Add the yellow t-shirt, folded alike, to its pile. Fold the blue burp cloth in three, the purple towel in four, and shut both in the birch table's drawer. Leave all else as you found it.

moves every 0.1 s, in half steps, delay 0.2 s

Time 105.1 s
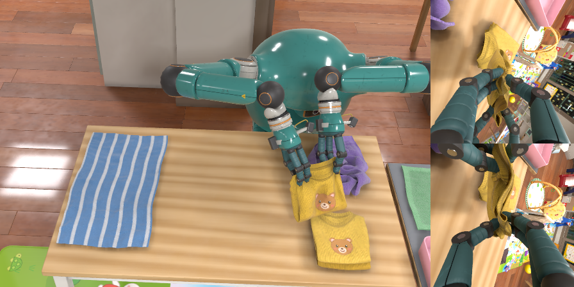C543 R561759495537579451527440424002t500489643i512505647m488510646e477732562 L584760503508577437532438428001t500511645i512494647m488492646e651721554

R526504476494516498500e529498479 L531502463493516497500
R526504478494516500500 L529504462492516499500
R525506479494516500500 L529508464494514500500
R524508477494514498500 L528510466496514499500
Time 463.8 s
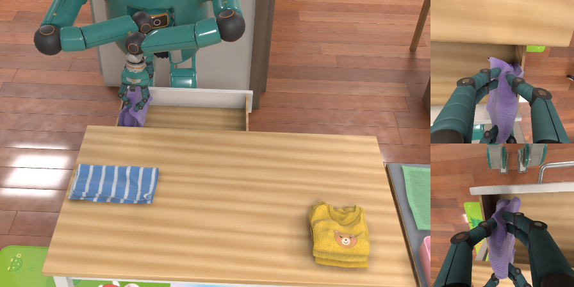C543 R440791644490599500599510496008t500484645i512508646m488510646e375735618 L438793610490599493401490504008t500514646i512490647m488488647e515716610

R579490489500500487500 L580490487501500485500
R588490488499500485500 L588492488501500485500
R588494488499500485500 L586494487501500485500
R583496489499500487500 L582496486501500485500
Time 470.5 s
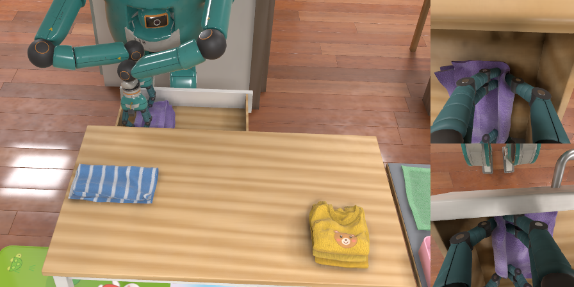C543 R440821645507600500600493496010t500483645i512509646m488511646e364754626 L439822611507599488400507504008t500513645i512489647m488487646e502733611

R498498499500500511500i500520500m500519500 L498502499501502509500t500513500i500481499m500481501
R496500500500500511500i500514499m500514500 L496500500500500511500t500508500i500486499m500485501
R496500500501500509500t500495500i500509500m500510500 L493498502500500511500t500506500i500490500m500487501
R496498500501500509500 L493500502500502511500i500496500m500490501
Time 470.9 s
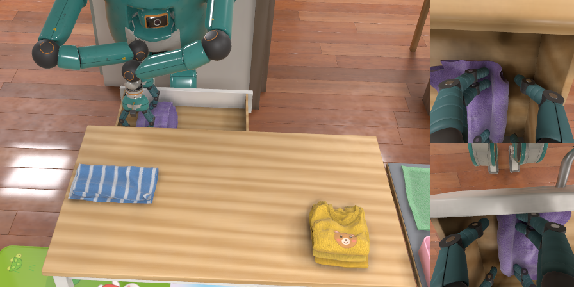C543 R439820645499600500600501496048t500467645i512533646m488532646e368753625 L438822611500599488400501504045t500531646i512467646m488471645e505733611

R496498500500500511500t500498500m500503500 L496500500500502511500i500503501
R496498499501500513500t500499500i500500501m500501500 L496500500500500513500i500506501m500495501
R496498499501500513500t500501500i500498500m500499500 L496500500500500513500i500506501m500497502
R496498500500500513500t500502500i500496500m500497501 L496500500501502513500t500498500i500505501m500499502
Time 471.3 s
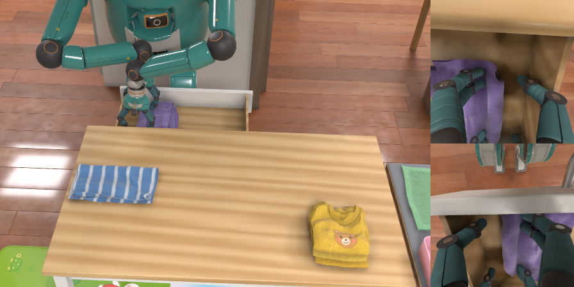C543 R438820645492600500600508496058t500464645i512539646m488539646e372752623 L437821611492599488400492505056t500535646i512462646m488463646e509734611

R496498500500500511500i500495500m500495501 L497500501501502513500i500504500m500502501
R498496499501500509500t500502500i500495500m500494501 L497498501500500511500i500504500m500504501
R500494500502500507500i500495500m500494500 L497498501502500507500i500503499m500506500
R498492499500500506500i500495500m500495500 L497494501500502506500t500499500m500506500e507492498
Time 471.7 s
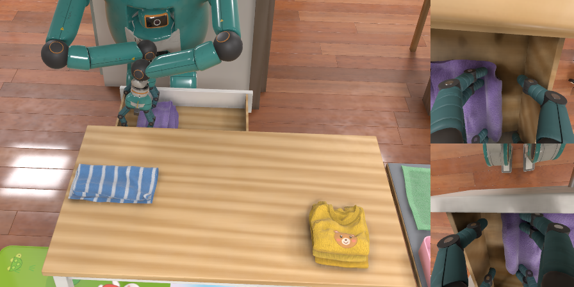C543 R437819645483599501599517495054t500466645i512536646m488537647e376751622 L436820611483598489401484505054t500534646i512467647m488461647e514735611

R499488497i500497500m500495500 L498488499500502504500i500500499m500506500
R501482498i500499500 L500482500501500503500i500499500m500505500
R501476498501500503500m500499500 L500478500501500503500m500505500
R501474498m500501500 L499474502m500503500
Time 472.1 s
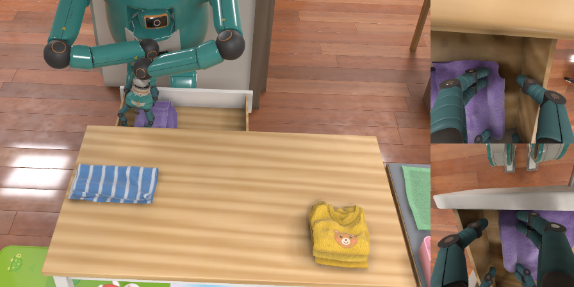C543 R437816645480598501598520495047t500467645i512532646m488531647e378750621 L436818611480597489402481506049t500534646i512470646m488466647e516733611

R501472498 L500472500504500501500m500500499
R501470498 L500470500504500500500i500499500
R503468497500500496500 L503468499503500497500
R506466496498500493500 L506466500503500493500m500499500
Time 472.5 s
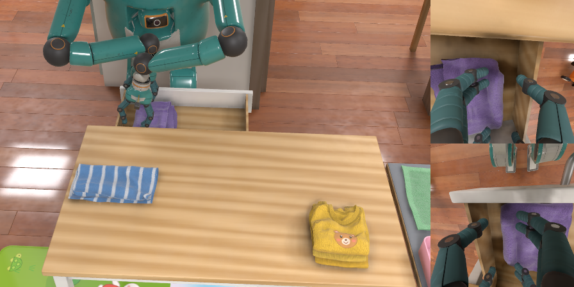C543 R437811645479598501598521496047t500467645i512532646m488531647e379747620 L436812611479597491402479505047t500533646i512469646m488469647e518730611

R507464498499500491500 L508464501502500490500
R510462497500500489500 L511460500502500488500
R511462498500500487500 L511460500502500488500
R507476498 L506474500503500493500
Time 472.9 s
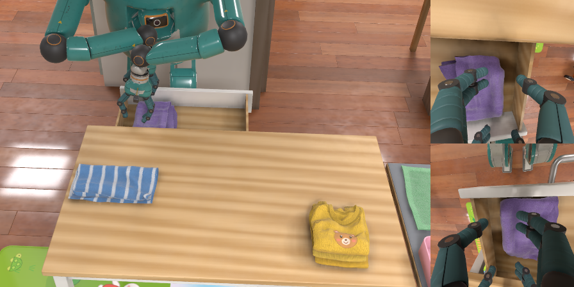C543 R439803644485599500599515496047t500467645i512532646m488531647e378743619 L437804611485599492401485505048t500533646i512468646m488468646e517724610

hold
R500500500
hold
L504502500t500496500i500504500m500504500
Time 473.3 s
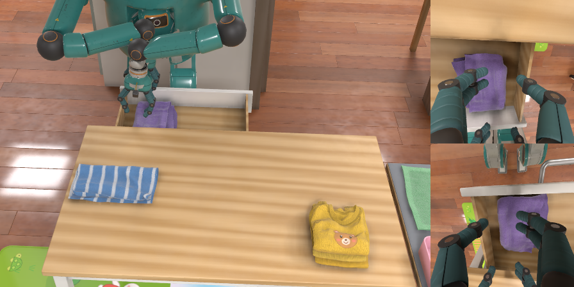C543 R440798644489599501599511496047t500467645i512532646m488531647e376741618 L439800611489599494401489505048t500533646i512468646m488468646e516720610

R500500500 L526502499497500507500t500495500i500505500m500505500
L552502498496500516500t500495500
L562502500497500520500t500495500i500505500m500504500e596502523
L560502499498500523500t500496499i500502500m500502500e599500531
L556504500498502523500t500498500i500502500m500502500
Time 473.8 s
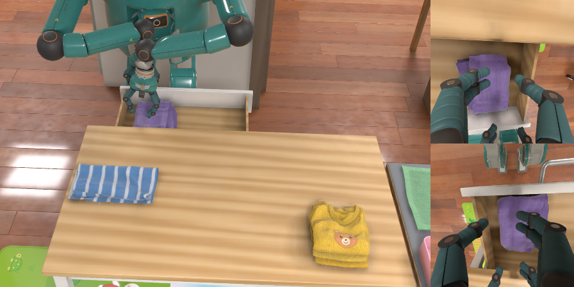C543 R440798644489599501599511496047t500467645i512532646m488531647e376741618 L444800611484598492401484505041t500529646i512472646m488472646e525721611

L554506499496502522500t500496499i500502500m500503500
L553506501495500524500t500501500i500499500m500499500
L551508500495500524500t500501500i500501500m500501500
L549516501495500524500
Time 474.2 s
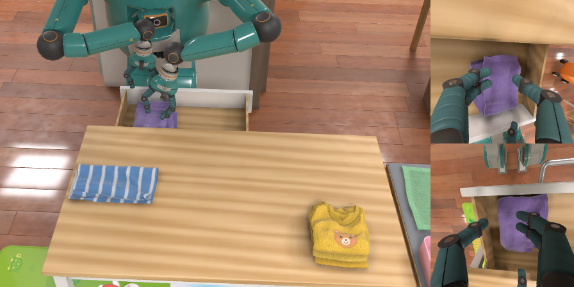C543 R440798644489599501599511496047t500467645i512532646m488531647e376741619 L456801610467594490406468506034t500526645i512475646m488475646e546722619

L547522501497502525500
L547526501497502525500
L545528500495500526500e547502550
L542532501495500526500
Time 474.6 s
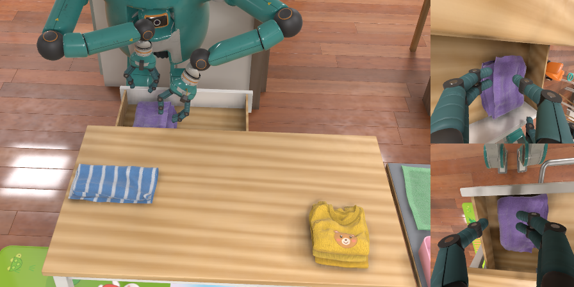C543 R440798644489599501599511496047t500467645i512532646m488531647e376741619 L467804611450586487413451508034t500526645i512475646m488475646e564724632

L538532501495500524500
L523520500496500516500
hold
hold
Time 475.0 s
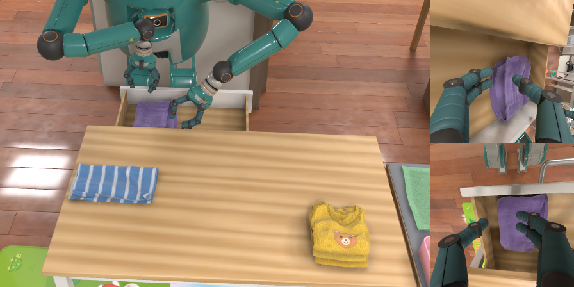C543 R440798644489599501599511496047t500467645i512532646m488531647e376741619 L476810611435574484424436510034t500526645i512475646m488475646e572725641

L498500499
R499498497500502500500t500504500i500496500m500497500 L500496500503498499500t500503500i500497500m500497500
R496488483496512499500t500502500i500498500m500498500 L503476499508492495500
R491476467494522498500t500506499i500495499m500494499 L503456497513484488500
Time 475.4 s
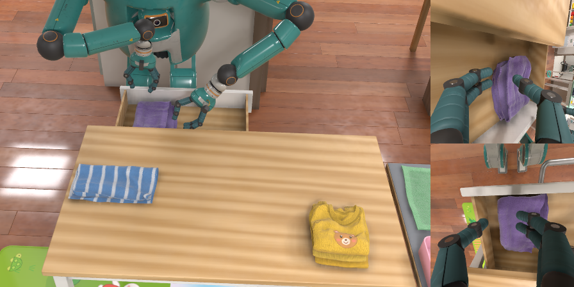C543 R440798644489599501599511496047t500467645i512532646m488531647e376741619 L477811610433572484426434511034t500526645i512475646m488475646e573725642

R486472458494526498500t500501500i500499500m500499500 L504452495514480486500m500498500
R485474454493526497500t500505499i500496499m500496499 L502456494514478486500
R484478451493526497500t500499501i500501501m500500501 L499462491513478488500
R483480449493528497500t500500501i500500501 L498466489513478488500
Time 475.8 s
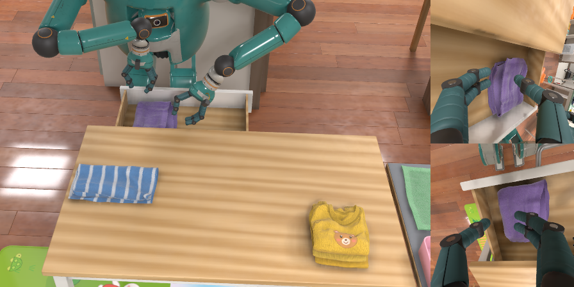C543 R438794638491600499598509482039t500471645i512528646m488528646e372738619 L478803610440578483421439498040t500529645i512473646m488473646e574721643

R484482447493528497500 L494470483512476490500
R484484447493526497500m500501500e473478505 L492472476512476490500
R481488444493526497500 L490476469512476490500
R478490440493526495500 L490476464512474492500
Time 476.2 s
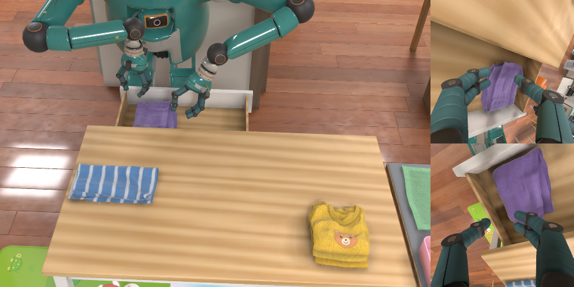C543 R435789627492600495592505461040t500471646i512528647m488528647e365734620 L478796607451585482418447478040t500529645i512473646m488472646e572717640

R476490438493526495500 L488480463512474492500e473486470
R477492436493526495500 L487482461512474492500e469486469
R477492431493528495500 L488482457509474493500e463490467
R475494431493526495500 L486484456509474493500
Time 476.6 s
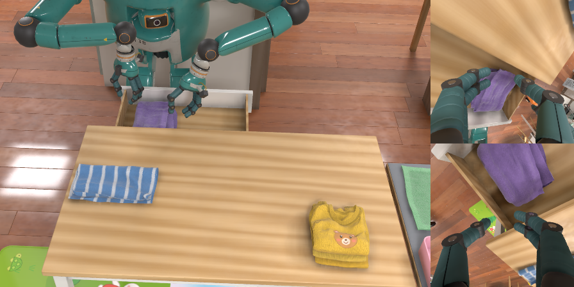C543 R430787614494599492583500444040t500471646i512528647m488528647e359730622 L476791600460590482421456458040t500529645i512473646m488472646e566715634

R473492430493526495500 L487486455509474493500
R473490430493526495500 L486486452507474494500
R475496431493526495500 L485496454507472494500
R475496431494526493500e494492504 L483498453504472495500
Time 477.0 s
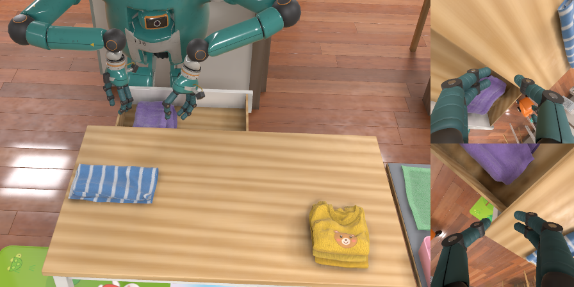C543 R424785598496599488569494428040t500471646i512528647m488528647e354729623 L473787590469593481429465439040t500529645i512472646m488472646e558713627

R475496431494526493500 L482498451502472494500
R475498431493526495500 L482500451502472494500
R478502434496526494500 L480502450504472495500
R482500435496526494500 L479500447504472495500
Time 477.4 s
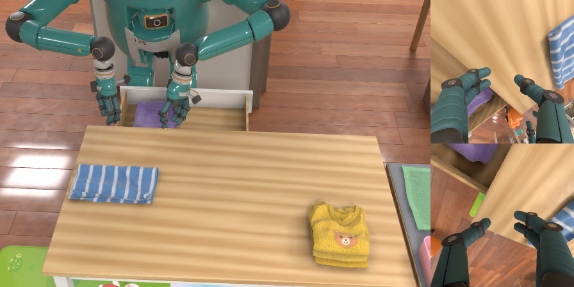C543 R418784583497599485553488416040t500471646i512528647m488528647e353728624 L470786579478595480442470424040t500529645i512473646m488472646e549713621

R483500438493526495500 L480500445503472497500
R482502440493526495500 L480502445501470496500
R482504440496528494500 L476500444501470496500
R481506442496528494500 L474502443501472496500
